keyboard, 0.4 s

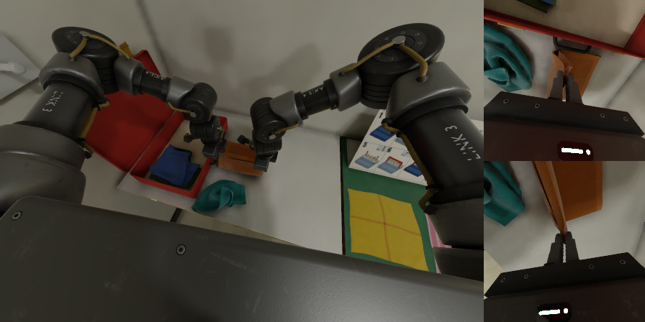R 83 559 342, 7 97 23, 27 -24 93, 6. L -93 559 392, 7 97 23, 27 -24 93, 7. Base. Head 10 58. Camera 1498, 0 85 53, 100 0 0

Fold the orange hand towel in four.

R> d8 f26 w37 k2 x1 L> d9 f26 w37 k2 j1 x2
